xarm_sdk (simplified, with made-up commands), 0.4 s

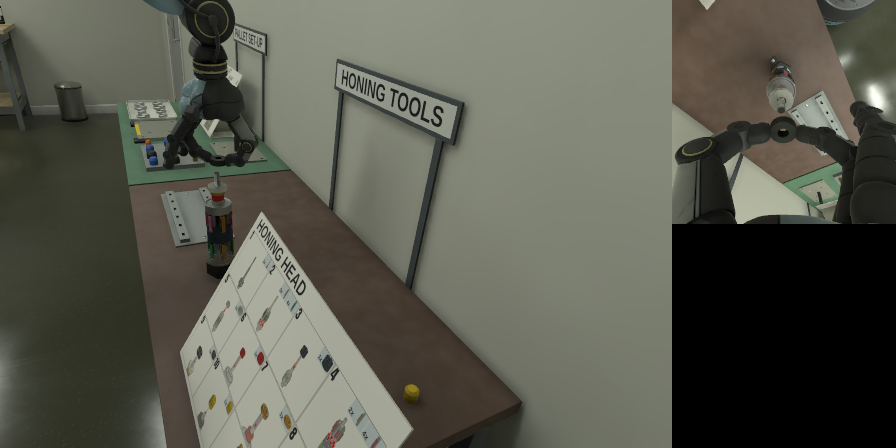R 640 -200 263, 11 6 -99, -27 96 3, 28, tips 0 -28 157, 30 95 176, 0 24 160, -30 96 176. Camera 15 -759 580, 80 36 -48, 45 -89 9
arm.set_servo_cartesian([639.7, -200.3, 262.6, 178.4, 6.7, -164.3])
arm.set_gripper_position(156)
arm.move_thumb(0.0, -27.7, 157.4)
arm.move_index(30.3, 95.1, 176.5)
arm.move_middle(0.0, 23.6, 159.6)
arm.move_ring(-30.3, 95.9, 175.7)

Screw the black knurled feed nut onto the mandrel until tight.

arm.set_servo_cartesian([630.6, -204.7, 259.9, 178.4, 6.7, -164.3])
arm.set_gripper_position(73)
arm.move_thumb(0.0, -22.5, 155.6)
arm.move_index(30.3, 94.9, 176.6)
arm.move_middle(0.0, 14.8, 156.1)
arm.move_ring(-30.3, 95.5, 175.9)
